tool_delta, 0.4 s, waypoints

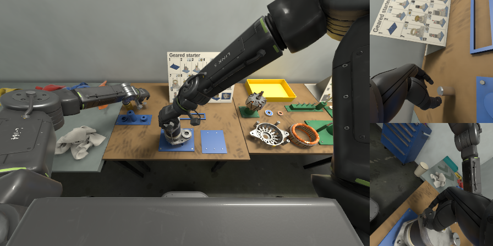R -62 418 257, 0 100 0, -100 0 -3, 13, tips 11 20 104, 13 55 105, 5 36 61, -8 34 55, -18 33 49. L -251 560 539, -29 93 23, -62 0 -79, 21, tips 13 -16 104, 13 -63 106, 5 -37 63, -8 -34 56, -18 -33 50. Base. Head 0 56. Camera 627, 0 83 56, 100 0 0

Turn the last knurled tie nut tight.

R499500500500500603487t503514496i501489497m500500496r500500496l501500497 L500501500500500500499t500500500i500500500m500500500r500500500l500500500 B500500500 E500499
